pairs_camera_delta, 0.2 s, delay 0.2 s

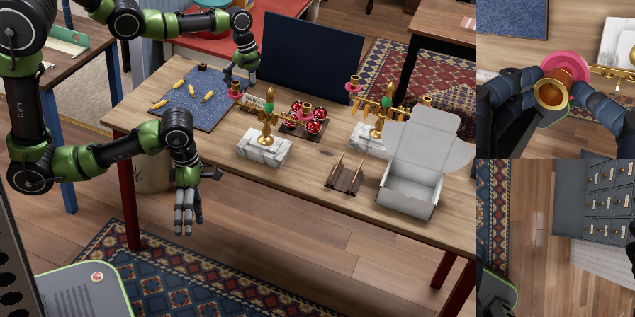R -109 153 1234, 6 100 4, -17 5 -98, 126, tips 0 -75 146, 12 74 147, -12 74 147. L -7 -247 1758, -30 62 72, 84 54 -12, 25, tips 0 23 145, 12 -20 146, -12 -19 147. Base. Camera 1221, 5 -75 -66

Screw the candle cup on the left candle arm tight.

R: position x=+0 y=+0 z=+0 thumb thumb_x=+0 thumb_y=+0 thumb_z=+0 index index_x=+0 index_y=+0 index_z=+0 middle middle_x=+0 middle_y=+0 middle_z=+0 | L: position x=-2 y=+1 z=-1 rotation rx=-2.0 ry=+47.4 rz=+40.6 grip=-18 thumb thumb_x=+0 thumb_y=-11 thumb_z=-4 index index_x=+0 index_y=+9 index_z=-2 middle middle_x=+0 middle_y=+9 middle_z=-3 | base forward=+0 left=+0 turn_left=+0.0
